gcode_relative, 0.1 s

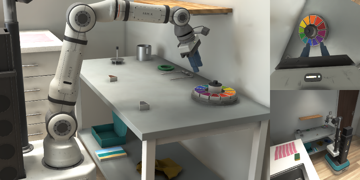R 610 -72 144, 42 -4 -91, -73 -61 -31, 36. Base. Camera -192 -1280 498, 38 87 -31, 92 -40 1

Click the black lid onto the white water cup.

M2
